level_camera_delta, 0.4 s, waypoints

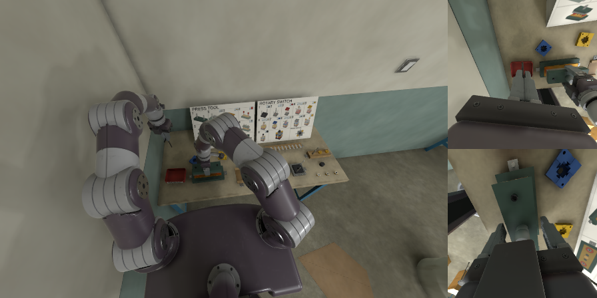R -99 779 407, 0 100 0, -13 0 99, 75. L -299 611 493, 0 100 1, 98 1 -17, 4. Camera 889, 0 82 57, 100 0 0

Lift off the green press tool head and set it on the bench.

R500501500500501500500 L500500500500500500496
